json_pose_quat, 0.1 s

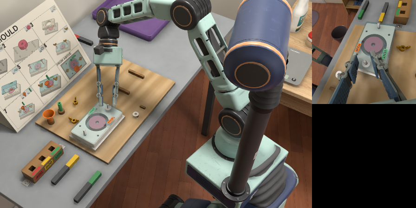R 428 211 90, -49 51 -71, 72 69 0, 32. Base. Camera -339 754 1124, 46 -47 -75, -71 -71 1
{"arm": {"position": [0.428, 0.211, 0.090], "rotation": [0.352, -0.362, -0.850, -0.150], "gripper": 0.032}, "base": [0.000, 0.000, 0.000]}

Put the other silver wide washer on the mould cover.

{"arm": {"position": [0.412, 0.197, 0.109], "rotation": [0.309, -0.334, -0.883, -0.119]}}
